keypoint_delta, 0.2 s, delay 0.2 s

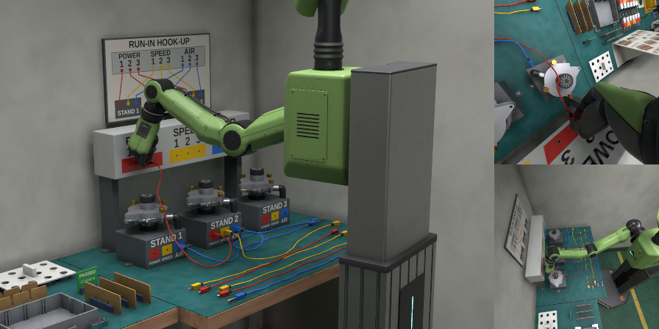R -293 462 2215, -7 72 69, -47 58 -66, 0, tips 17 40 122, 16 61 125, 7 45 63, -10 43 56. Base. Camera 733, 0 21 98, 100 1 0

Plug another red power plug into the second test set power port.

R499502501499500501499500502t503534480i508463479m500500500r500500500 B500500500
